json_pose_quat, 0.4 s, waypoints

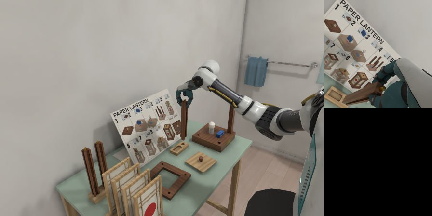R 532 -532 284, 8 -13 -99, 98 -16 10, 15, tips 16 32 124, 23 62 125, 8 62 125, -10 43 56, -22 42 51. Base. Camera 123 332 714, 48 -77 -43, -86 -51 -4
{"arm": {"position": [0.532, -0.532, 0.284], "rotation": [0.074, 0.760, 0.645, -0.011], "gripper": 0.015, "thumb": [0.016, 0.032, 0.124], "index": [0.023, 0.062, 0.125], "middle": [0.008, 0.062, 0.125], "ring": [-0.010, 0.043, 0.056], "little": [-0.022, 0.042, 0.051]}, "base": [0.000, 0.000, 0.000]}

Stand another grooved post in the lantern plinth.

{"arm": {"position": [0.487, -0.632, 0.275], "rotation": [0.095, 0.759, 0.644, -0.015], "gripper": 0.000, "thumb": [0.018, 0.058, 0.113], "index": [0.021, 0.050, 0.120], "middle": [0.006, 0.048, 0.119], "ring": [-0.011, 0.044, 0.055]}}
